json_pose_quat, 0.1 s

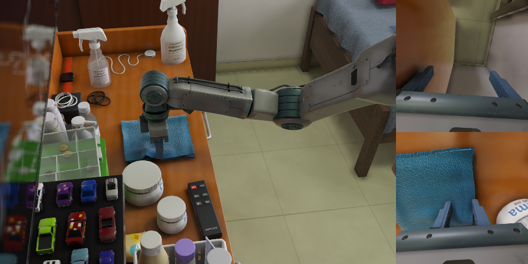R 558 -523 816, 0 1 -100, -2 100 1, 39. L 599 239 817, 0 0 -100, 0 100 0, 110. Camera 577 367 1697, -10 -73 -68, -99 14 1
{"right": {"position": [0.558, -0.523, 0.816], "rotation": [0.000, 0.011, -1.000, -0.004], "gripper": 0.039}, "left": {"position": [0.599, 0.239, 0.817], "rotation": [0.001, 0.000, -1.000, -0.001], "gripper": 0.110}}

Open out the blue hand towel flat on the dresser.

{"right": {"position": [0.558, -0.526, 0.812], "rotation": [0.001, 0.011, -1.000, -0.004], "gripper": 0.022}, "left": {"position": [0.599, 0.240, 0.817], "rotation": [0.000, 0.000, -1.000, -0.001]}}
